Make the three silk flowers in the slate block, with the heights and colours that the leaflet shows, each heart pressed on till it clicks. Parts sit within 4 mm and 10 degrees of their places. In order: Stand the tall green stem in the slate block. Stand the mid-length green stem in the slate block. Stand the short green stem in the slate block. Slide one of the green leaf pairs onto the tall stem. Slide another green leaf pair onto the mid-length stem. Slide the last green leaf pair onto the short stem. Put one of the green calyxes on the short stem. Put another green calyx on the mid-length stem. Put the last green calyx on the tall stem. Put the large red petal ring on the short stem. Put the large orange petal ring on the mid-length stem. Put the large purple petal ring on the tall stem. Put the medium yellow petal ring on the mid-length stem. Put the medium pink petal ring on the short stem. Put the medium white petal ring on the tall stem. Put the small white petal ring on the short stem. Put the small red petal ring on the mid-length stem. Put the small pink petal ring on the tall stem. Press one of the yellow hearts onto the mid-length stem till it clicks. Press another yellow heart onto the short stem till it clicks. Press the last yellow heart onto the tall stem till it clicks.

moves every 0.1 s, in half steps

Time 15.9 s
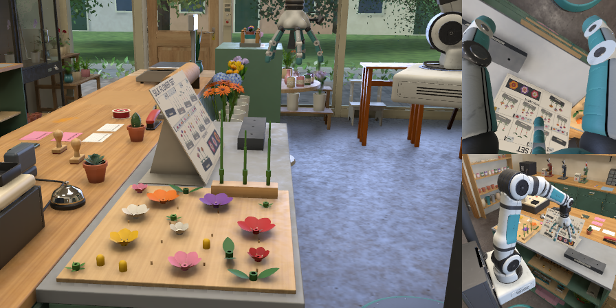C516 R549541664500600500451500413158t500410647i585472647m553573647r447573647l415472647e637433640

R504498501
R502496491t500504500i496501500m498497500r502497500l504501500
R499494476500496500500t500507500i493502500m496494500r504494500l507502500
R495496452500490500500t500510500i491503500m494492500r506492500l509503500
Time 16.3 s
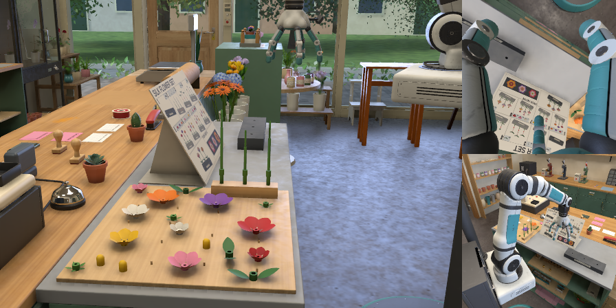C516 R549541661500600500453500412153t500416647i580474647m550568647r450568647l420474647e638433639

R491500426499484502500t500510500i490503500m494492500r506492500l510503500
R489504403499476502500t500509500i490503500m494492500r506492500l510503500
R489508390500468500500t500506500i490504500m494491500r506491500l510504500
R488510385500462500500t500505500i490504500m494491500r506491500l510504500
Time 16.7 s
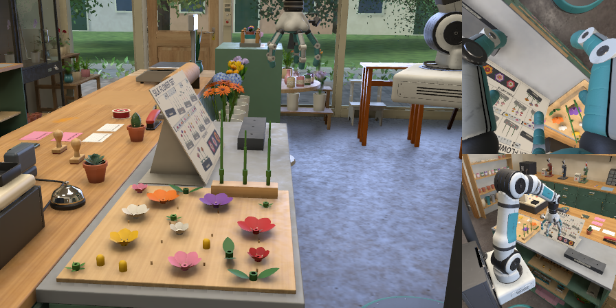C516 R546542639500600501471501404129t500426647i568478647m542558647r458558647l432478647e637433635

R485512385499458502500t500505500i490504500m494491500r506491500l510504500
R485514385497460500500t500507500i490503500m493491500r507491500l510503500
R485514385497462500500t500507500i489503500m493491500r507491500l511503500
R487516392499466502500t500508500i489503500m493491500r507491500l511503500
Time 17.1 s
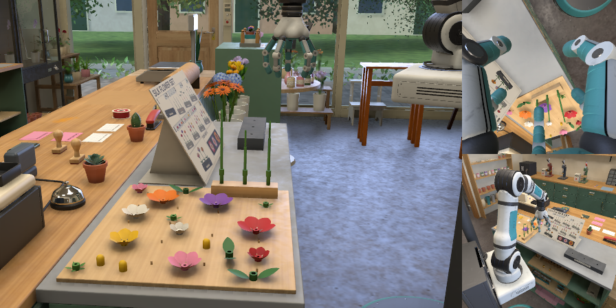C516 R542545614500600501501501400106t500434647i556482647m534547647r466547647l444482647e632434629

R488516400499472502500t500508500i489503500m493491500r507491500l511503500
R493514422497482500500t500509500i489504500m493491500r507491500l511504500
R496512451497490500500t500509500i489504500m493491500r507491500l511504500
R499508476t500509500i489504500m493490500r507490500l511504500
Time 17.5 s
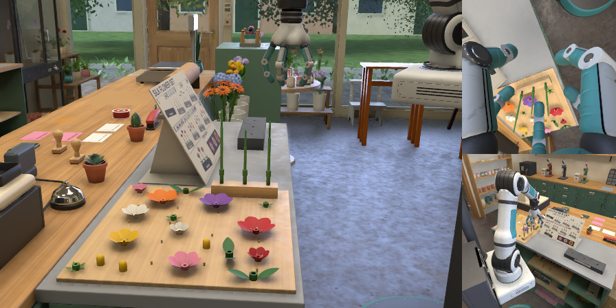C516 R540549599500600500513500401082t500445647i543486647m527537647r473537647l457486647e627437624

Rt500510500i489504500m493490500r507490500l511504500
Rt500510500i488504500m493490500r507490500l512504500
R503498503500500500500t500511500i488504500m493490500r507490500l512504500
Rt500511499i488504499m493490499r507490499l512504499
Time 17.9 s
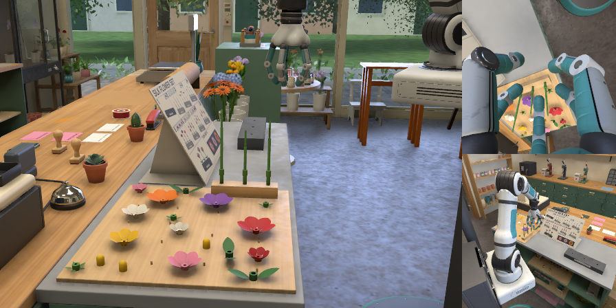C516 R540549598500600500513500401054t500458647i530491647m518526647r482526647l470491647e626437623

Rt500511499i488504499m493490499r507490499l512504499
Rt500511500 B502506500
Rt500511500r503496500 B506518500
Rt500511500i496501500m497496500r503496500l504501500 B510530499
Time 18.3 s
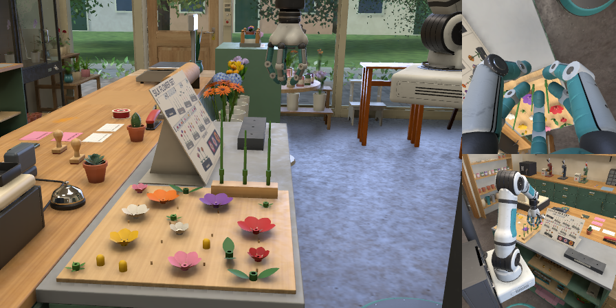C516 R537549595500600500513500401032t500471647i520494646m513517646r487518647l480494646e623437621

Rt500511500 B514541499
Rt500503498i494502497m496495497r504494497l506502497 B517550499
Rt500513493i479507488m487483488r513482488l521507488 B518556499
R500498500t500502500i500500501m500500501r500500501l500500501 B519559499
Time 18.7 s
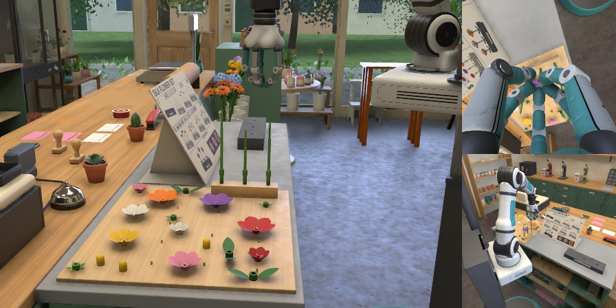C516 R519549579500600500513500401009t500483643i509496642m506509642r494508642l491496642e607437607

Ri505498503m503504503l495498503 B520559500
Rt500498504r495507504 B519557500
Rt500505497i492503495m495493495r505493495l508503495 B517553499
Rt500501500i502500501m501501501r499501500l498500501 B515545499
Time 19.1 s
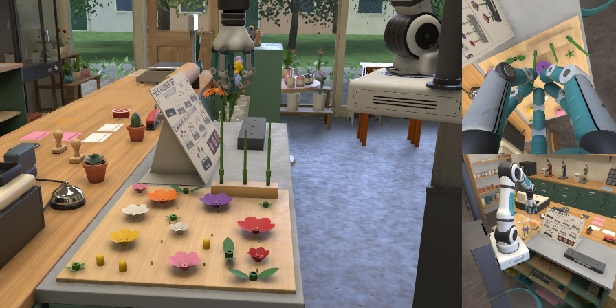C516 R499549563500600500513500401012t500484645i512496644m508511644r492511644l488496644e588437589

B512535499
B508524500
B504512500
hold
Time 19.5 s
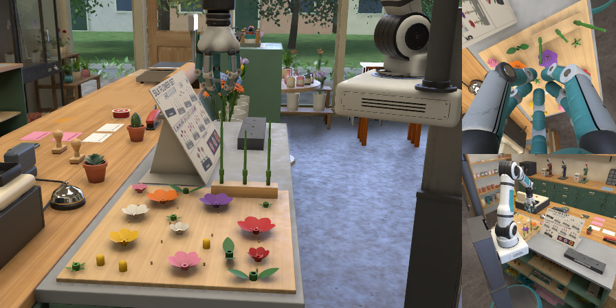C516 R493549557500600500512500401020t500482646i517495647m510514647r489514646l483495647e580437582

hold
hold
hold
hold
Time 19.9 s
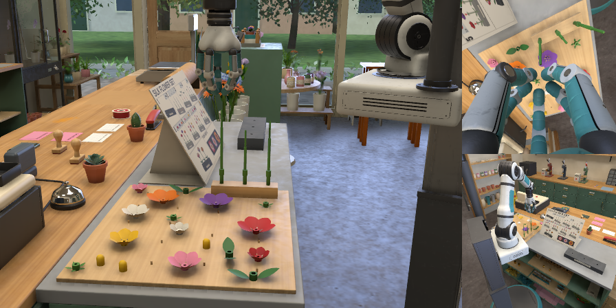C516 R493549557500600500513500401020t500482646i517495647m511514647r489514646l483494647e579437582

hold
hold
R506506505
R508514506
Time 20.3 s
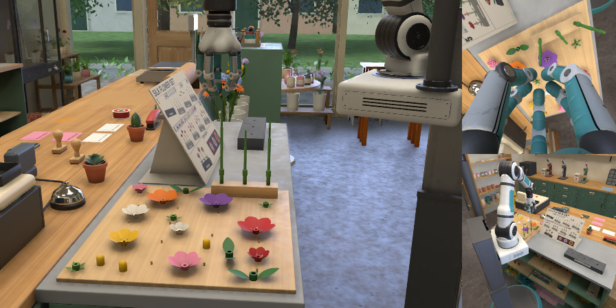C516 R493550557500600500513500401020t500482646i517495647m511514647r489514646l482494647e579437581

R509522505
R509526505
R508532506
R506536505
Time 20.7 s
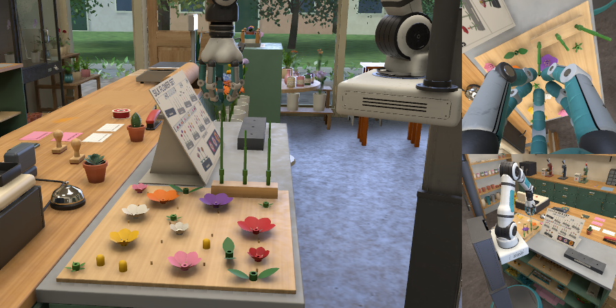C516 R494557558500600500512500401020t500482646i517495647m511514647r489514646l482494647e577438581

R505540504
R503546500
R503556500
R504564501
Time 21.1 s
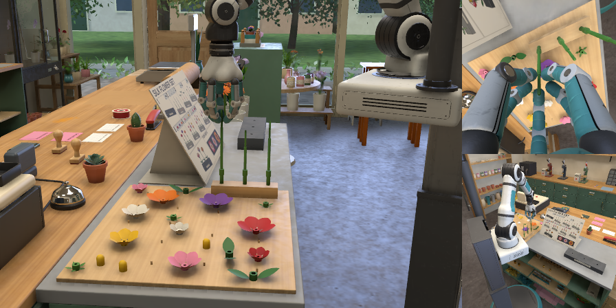C516 R495568558500600500513500401020t500482646i517495647m511514647r489514646l482494647e572441580

R503566503
R502564501
R503556500
R504546501
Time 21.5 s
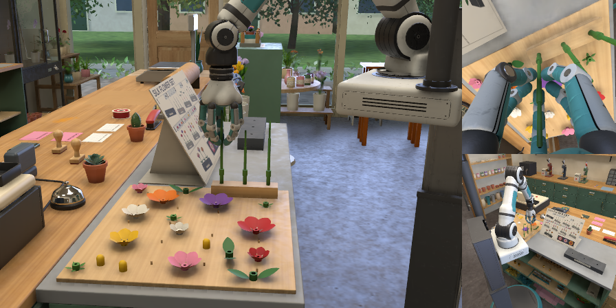C516 R494582558500600500513500401020t500482646i517495647m511514647r489514646l482494647e564446578

R504532501
R503520503
hold
R504504501
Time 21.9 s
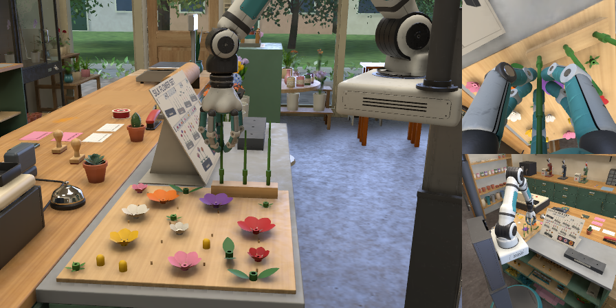C516 R494585558500600500512500401020t500482646i517494647m511514647r489514646l482494647e562448577

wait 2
Rt500501500i498500500m499499500r501499500l502500500
Rt500504500i495501500m497496500r503497500l505501500
hold
Rt500504500i495502500m497496500r503496500l505502500
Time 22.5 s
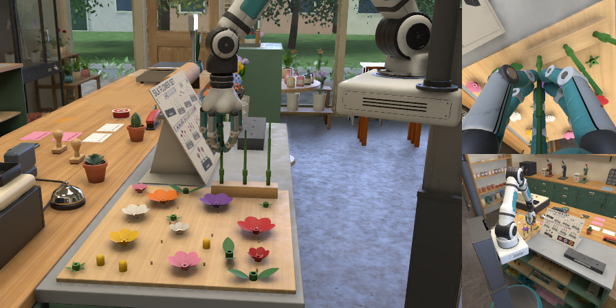C516 R494585558500600500512500401013t500485646i514495647m508511647r492512646l486495647e562448577

Rt500504501i495502500m497495500r503496501l505502500
Rt500504501i495502500m497495500r503496501l505502500
Rt500505500i494502499m496495499r503495499l506502499
Rt500506499i492503501m495493501r505493501l508503501
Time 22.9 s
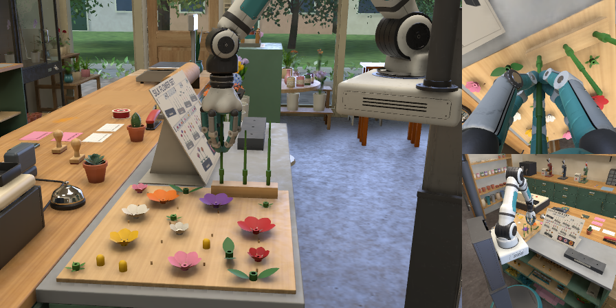C516 R494585558500600500512500401006t500489648i510497648m506508648r494509648l490497648e562448577

Rt500507499i492503501r505493501
Rt500503498i494502497m496495496r504495497l506502498
Rt500505496i490503490m493491490r506491490l510503491
Rt500508494i485505487m490487487r509488487l514504488
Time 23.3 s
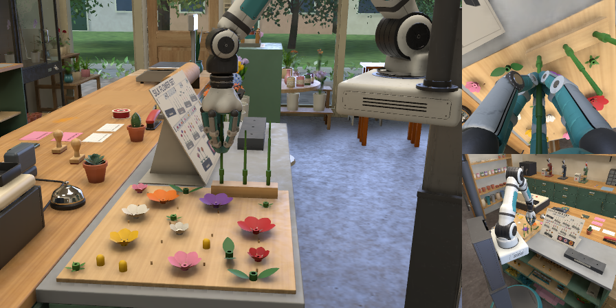C516 R494585558500600500512500401003t500491647i509497649m506508649r494508649l491497649e562448577

R503502503t500509495i484505488m490486488r510487488l515505488
R503498503i485505490m491487490r509488490
R504480501l514505490
R504458501
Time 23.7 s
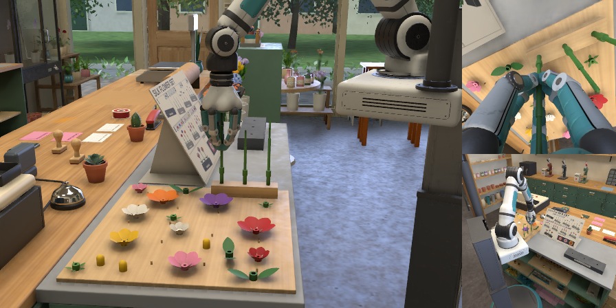C516 R494583558500600500512500401002t500491647i509497648m505507648r495508647l491497647e563447577

R504440501
R503438503
R504454514500502500500
R506472531500506500500
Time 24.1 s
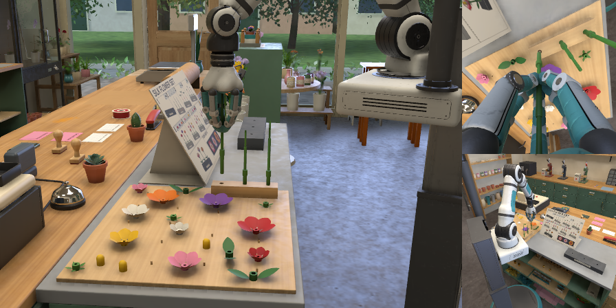C516 R495572560500600500511500401002t500491647i509497648m505507648r495508647l491497647e569443579

R512482561500512500500r508488491l513506491
R518484592500518500500
R522486613500526500500
R524490623500532500500
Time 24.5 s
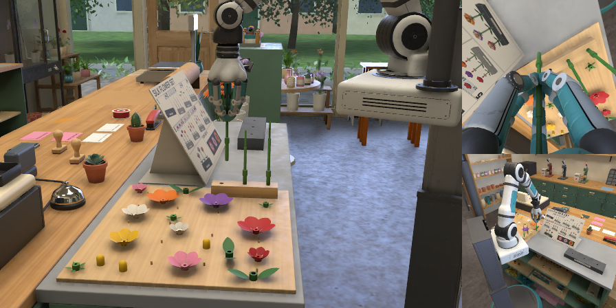C516 R498569581500600499495499400002t500491647i509497648m505507648r495508647l491497647e574439587

R524492625501538498500
R524494625501542498500
R523494627503546500500
R525496628503548500500
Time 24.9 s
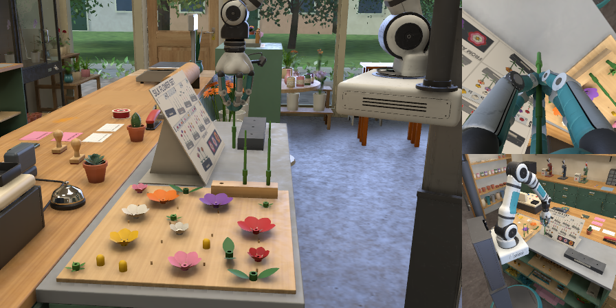C516 R503568608500600499464499407002t500491647i509497648m505507648r495508647l491497647e578437596

R523496627502550501500
R523496627502552501500
R523496627501554498500
R525498628501556498500
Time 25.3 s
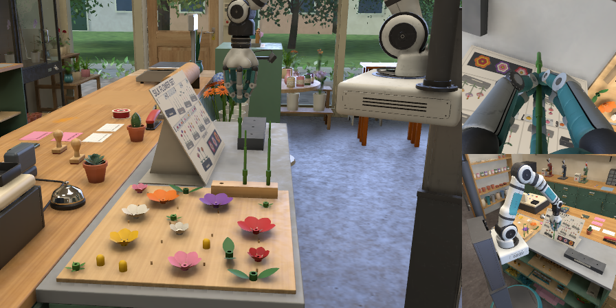C516 R508568635500600499431499428002t500491647i509497648m505507648r495508647l491497647e579438605

R525498628503554500500
R523500627503554500500i485506490m492486490l513506492
R523500627503552500500
R523500627500550500500
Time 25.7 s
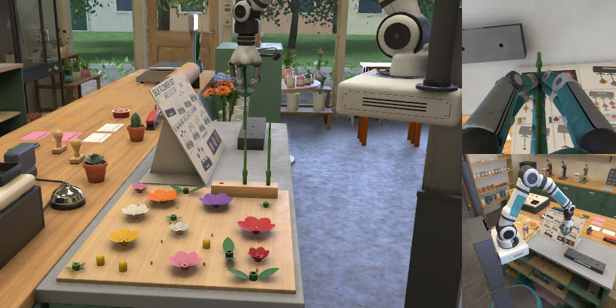C516 R512568663500600499408500460002t500491647i509498648m506507648r495508647l491497647e578441616

R525500628500548500500
R525502628503544500500
R523504627503540500500
R523506624501536498500
